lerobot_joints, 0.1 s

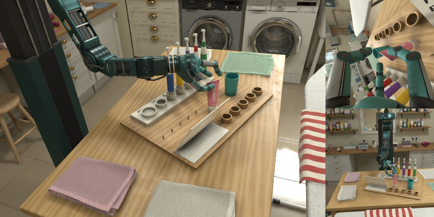R joints 19 24 80 75 -41 134, 688 -24 162, 64 52 -57, -70 7 -71, 40, tips 0 -28 153, 24 14 153, -24 14 152. Torso joints 726. Base. Camera 840 -862 635, -32 75 -58, 94 34 -8
{"j1.pos": 18.7, "j2.pos": 24.2, "j3.pos": 79.8, "j4.pos": 75.3, "j5.pos": -40.9, "j6.pos": 134.1, "grip.pos": 27, "thumb_x.pos": 0.0, "thumb_y.pos": -28.3, "thumb_z.pos": 152.5, "index_x.pos": 24.4, "index_y.pos": 14.1, "index_z.pos": 152.8, "middle_x.pos": -24.3, "middle_y.pos": 14.0, "middle_z.pos": 152.4, "t1.pos": 726.4, "forward.pos": 0.0, "left.pos": 0.0, "turn_left.pos": 0.0}

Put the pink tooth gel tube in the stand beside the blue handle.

{"j1.pos": 18.6, "j2.pos": 24.3, "j3.pos": 79.2, "j4.pos": 75.8, "j5.pos": -40.8, "j6.pos": 133.4, "grip.pos": 27, "thumb_x.pos": 0.0, "thumb_y.pos": -28.2, "thumb_z.pos": 152.5, "index_x.pos": 24.6, "index_y.pos": 14.0, "index_z.pos": 152.8, "middle_x.pos": -24.3, "middle_y.pos": 13.9, "middle_z.pos": 152.5, "t1.pos": 726.4, "forward.pos": -0.2, "left.pos": 0.0, "turn_left.pos": 0.0}
